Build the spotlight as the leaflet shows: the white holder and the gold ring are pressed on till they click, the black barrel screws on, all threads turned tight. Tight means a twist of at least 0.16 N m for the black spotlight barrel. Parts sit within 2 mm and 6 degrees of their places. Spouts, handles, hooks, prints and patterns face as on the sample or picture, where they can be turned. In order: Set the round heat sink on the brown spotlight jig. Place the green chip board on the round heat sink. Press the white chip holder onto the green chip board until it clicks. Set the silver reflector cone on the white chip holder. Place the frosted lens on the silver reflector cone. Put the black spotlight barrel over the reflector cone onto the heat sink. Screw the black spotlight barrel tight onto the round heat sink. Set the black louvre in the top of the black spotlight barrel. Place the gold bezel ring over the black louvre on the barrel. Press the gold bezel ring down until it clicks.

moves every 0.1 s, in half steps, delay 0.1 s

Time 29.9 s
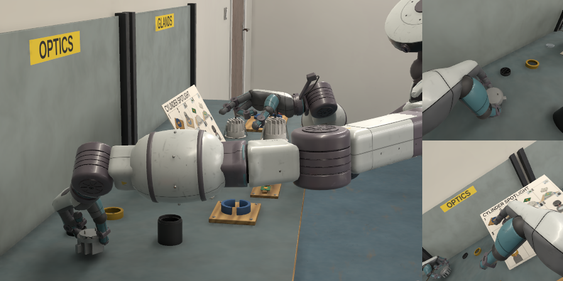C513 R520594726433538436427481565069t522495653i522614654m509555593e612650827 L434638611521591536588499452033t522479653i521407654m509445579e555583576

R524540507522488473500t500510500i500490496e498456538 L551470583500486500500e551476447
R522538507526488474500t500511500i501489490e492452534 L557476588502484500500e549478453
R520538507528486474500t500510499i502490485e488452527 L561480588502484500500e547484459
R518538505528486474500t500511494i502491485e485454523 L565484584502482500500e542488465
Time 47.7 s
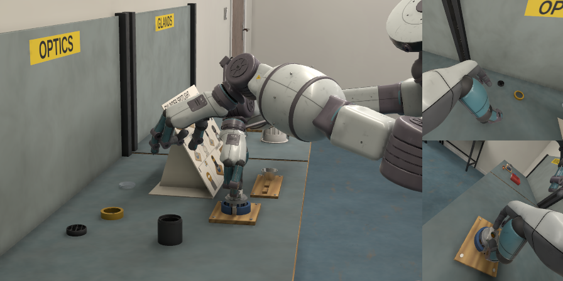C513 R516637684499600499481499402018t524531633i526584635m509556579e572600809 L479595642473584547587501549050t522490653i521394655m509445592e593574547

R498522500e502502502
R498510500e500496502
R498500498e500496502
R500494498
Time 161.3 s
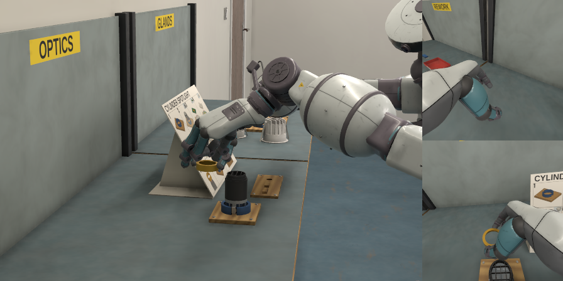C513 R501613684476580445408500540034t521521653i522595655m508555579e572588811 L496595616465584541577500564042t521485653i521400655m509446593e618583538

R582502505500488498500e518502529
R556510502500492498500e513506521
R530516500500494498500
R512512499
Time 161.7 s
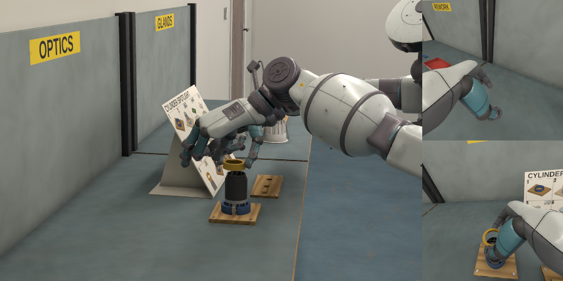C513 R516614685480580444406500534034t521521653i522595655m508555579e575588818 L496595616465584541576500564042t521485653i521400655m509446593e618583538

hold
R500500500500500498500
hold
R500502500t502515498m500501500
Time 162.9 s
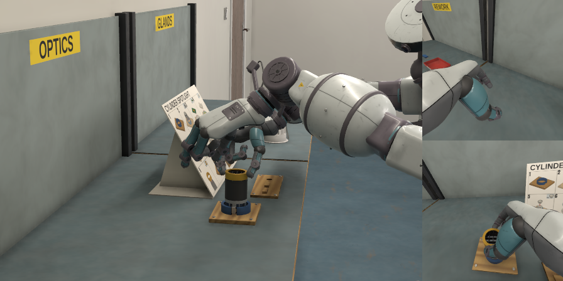C513 R517620685481581444405501533034t522521653i522595655m508556579e576593819 L496595616465584541576500564042t521485653i521400655m509446593e618583538

hold
R500500500t501511499i501489499
R500498500t500504500i500496500
Rt500499500i500501500
hold
Rt500499500i500501500
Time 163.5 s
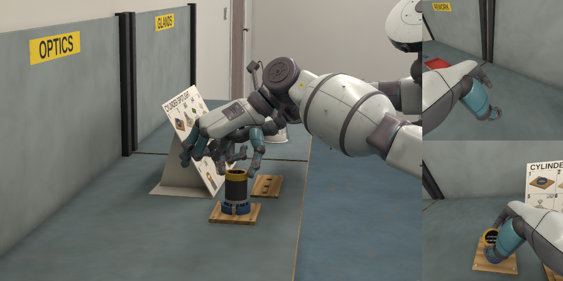C513 R517620685481581444405501533036t522520653i521596655m508556579e576593819 L496595616465584541576500564042t521485653i521400655m509446593e618583538

Rt500499500
Rt500497500i500503500
R500498500t500494500i500505500m500499504
R500490500t500496500m500498508e498488498
R500480500t500503500i500498500m500498514e498482500
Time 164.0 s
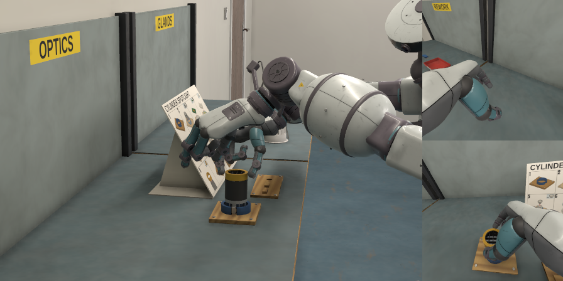C513 R517620685481581444405501533042t522515653i522600655m508555581e576593819 L496595616465584541576500564042t521485653i521400655m509446593e618583538

R500476500t500509500i500492500e498482500
R500478500t499512500i500489500e498484500
R500486500504500498500t500511500i501489500m500501502
R500496498508500497500t500510500i501494500
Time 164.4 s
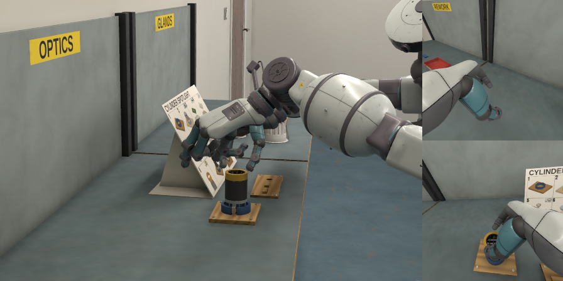C513 R517615685481581444406501533029t521524653i522593655m508554593e576589819 L496595616465584541576500564042t521485653i521400655m509446593e618583538

R500498496514500495500t500502500i501494500
R498498496520500493500t500503500i500495500
R498496496525500492500t500500499i500496499
R498498494529500490500t501507499i501493499m500500498e477442456
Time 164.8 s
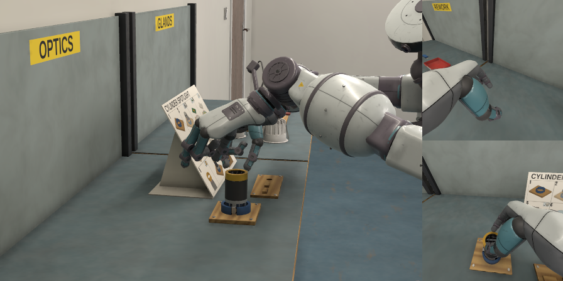C513 R517615685485588454406501533020t521529653i523585655m508554593e573584815 L496595616465584541576500564042t521485653i521400655m509446593e618583538

R497498492533500490500t500502500i500499500m500500499
R499496492533498490500t500503500i500496500
R499498492529500490500t499499500i499503500m500500501
R496498496523500491500
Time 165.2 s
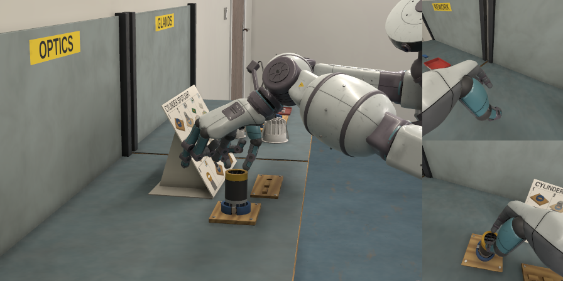C513 R517615684492597476405501532015t522533653i523582655m509554592e568572804 L496595616465584541576500565042t521485653i521400655m509446593e618583538

R498500498516500495500
R500500498510500497500
R500506498506500498500
R500514500
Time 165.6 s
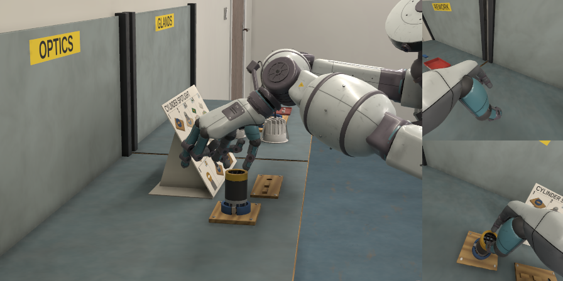C513 R517615684496599486405501533017t521532653i523584654m509554593e566567797 L496595616465584541576500564042t521485653i521400655m509446593e618583538

R500520500
R500524500e500510504
R500532500t500503500i500498500e500510504
R500540500t501508499i501493499m500500497
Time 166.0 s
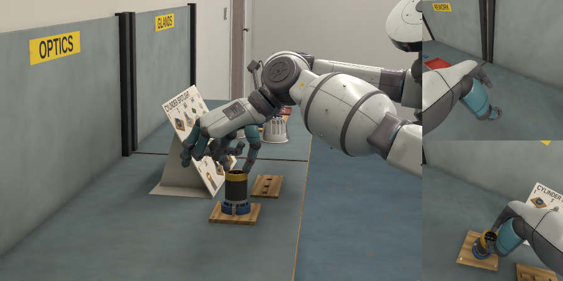C513 R517617684495599487405500533017t521532653i523585654m509554593e565568797 L496595616465584541576500564042t521485653i521400655m509446593e618583538

R498548500t501513498i502488498m500499496
R500552500t501514497
R500554500i501488498m500500496
R498554498t501514497m500500496
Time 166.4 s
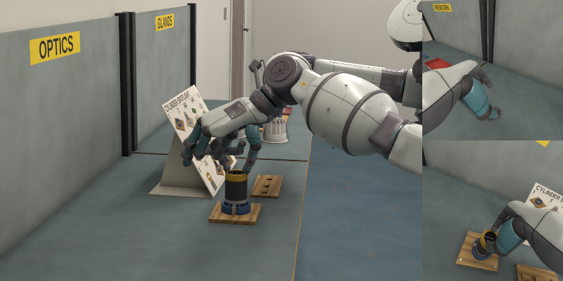C513 R517617684493599487406498533016t522532653i523584654m509554589e565568797 L497594616465584541576500564042t521485653i521400655m509446593e618583538

Rm500500496
R498552500
R498544500t501509498i501491499m500500501
R498534500t500502500i500498500m500500503
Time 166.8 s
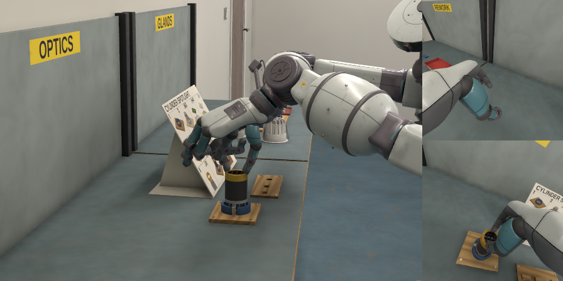C513 R517617684493599487405498532016t521532653i523584654m509554585e565568797 L497594616465584541576500564042t521485653i521400655m509446593e618583538

R498520500t500497500i500503500 L494504500
R498504500t500496500i499504501m500500503e500498500
R500494500t500495500i499505501m500500503e502490502
R500486500i499505501
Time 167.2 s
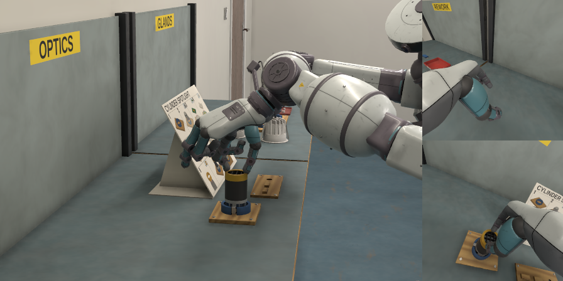C513 R517617684495599487405500532019t521530653i523585654m509554588e565567797 L496595616465584541576500564042t521485653i521400655m509446593e618583538

R500486500t500499500m500500503
Ri500499500m500500503
Rm500501502
hold
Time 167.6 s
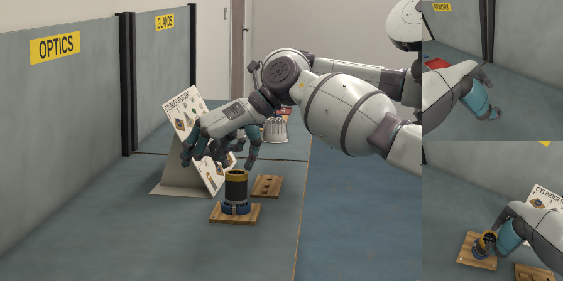C513 R517615684496599487405501533023t521528653i522589655m509553592e566566797 L496595616465584541576500564042t521485653i521400655m509446593e619583538

R500498500t500498500i500502500m500501501
R500488500t500495500i499505500
R502474500498500500500t500499500i500502500
R510456505494500502500t500496500i499503500
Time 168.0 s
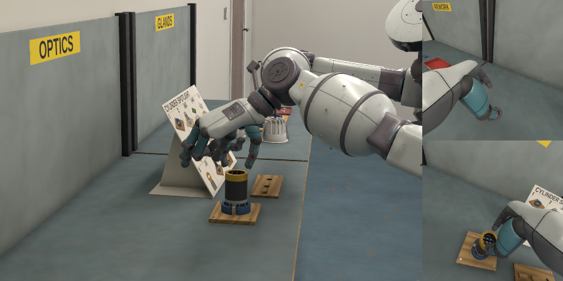C513 R517613684496599487405501532027t521525653i522591655m509555593e566565797 L496595616465584541576500564042t521485653i521400655m509446593e619583538

R519446509488500505500t500494500i499505500e514486533
R533456516477500509500t500491500i499509500e521504551
R545474521469500510500t500489500i500511499e528530572
R551486523465500512500t500489500i500511499e533544580
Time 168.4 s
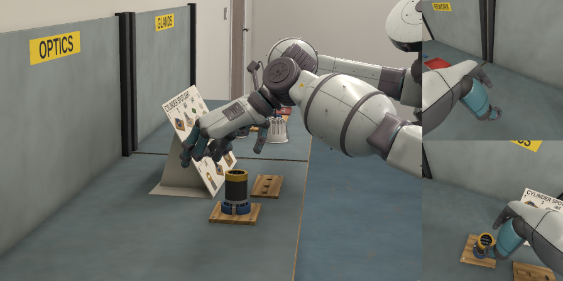C513 R522603686491596474405500533037t521519653i521598655m509555593e568564803 L496595616465584541576500564042t521485653i521400655m509446593e618583538

R551488523465500512500t500488500i500511500
R549490521467500510500t500489500i500510500
R543492517469500508500
R529494512478500505500
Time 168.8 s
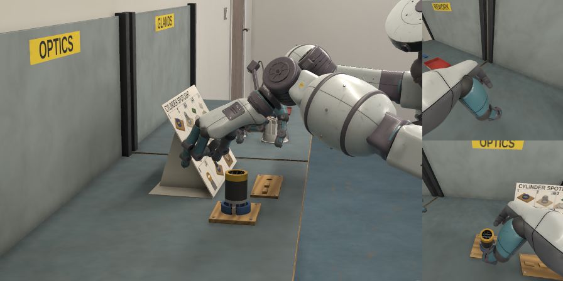C513 R533600690483586451405500533058t521505653i521611655m509555593e576574819 L496595616465584541577500564042t521485653i521400655m509446593e619583538

R518496507488500503500
R508500502494500502500
hold
hold
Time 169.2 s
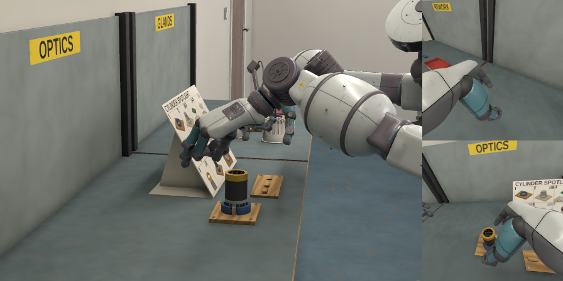C513 R536599691481580444406501533061t521503653i521613654m509555593e580580825 L496595616465584541576500564042t521485653i521400655m509446593e619583538

hold
hold
hold
hold
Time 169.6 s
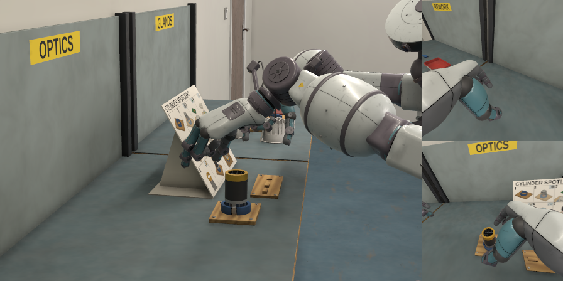C513 R536599691481580444406501533061t521503653i521613654m509555593e580580825 L496595616465584541576500564042t521485653i521400655m509446593e618583538

hold
hold
hold
hold
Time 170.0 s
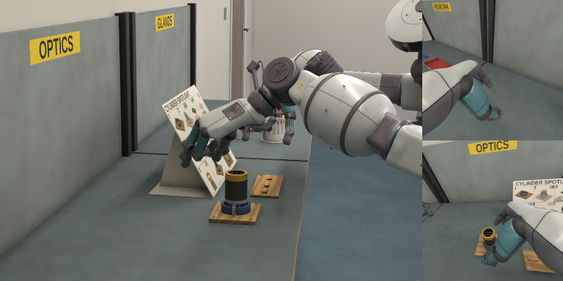C513 R536599691481580444406501533061t521503653i521613654m509555593e580580825 L496595616465584541576500564042t521485653i521400655m509446593e618583538

done
